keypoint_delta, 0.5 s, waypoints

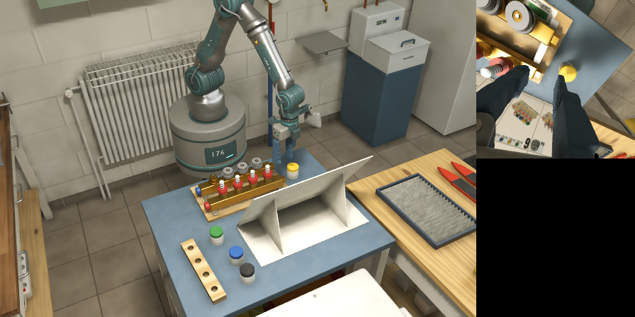R 138 992 1246, -1 100 -1, 80 1 61, 46. Base. Camera 1973, -3 63 78, 100 5 0

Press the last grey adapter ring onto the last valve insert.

R595539496548502476453500527 B500500500
